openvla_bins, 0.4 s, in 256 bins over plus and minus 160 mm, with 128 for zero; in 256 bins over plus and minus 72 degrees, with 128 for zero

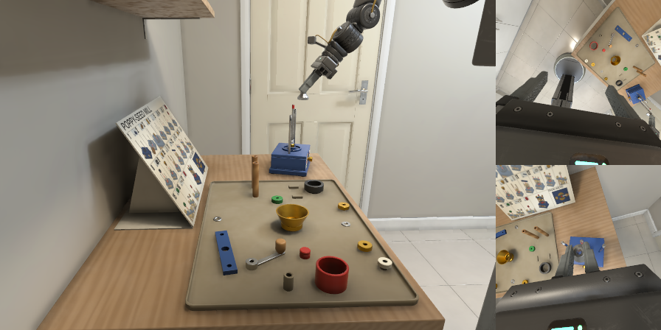R 188 -257 1098, -64 73 25, -1 -33 94, 18. L 240 -292 345, 1 94 34, -51 -29 81, 110. Base. Camera 1275, -1 -94 -34

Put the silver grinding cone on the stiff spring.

129 129 132 128 128 128 18 128 128 128 128 128 128 255 128 128 128
